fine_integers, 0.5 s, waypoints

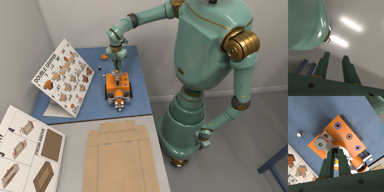R 487 -177 980, 0 0 -100, -70 72 0, 11. L 73 282 483, 0 0 -100, 2 100 0, 30. Base. Camera 729 688 1638, -31 -63 -71, -91 41 3
48716,-17673,98004,11807,-29072,-34,1085,7348,28233,48284,-247,-31393,-19,2954,0,0,0

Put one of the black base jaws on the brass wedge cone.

48702,-17662,97885,12020,-29102,39,2585,7327,28243,48285,-248,-31393,-18,2954,-19,52,-8
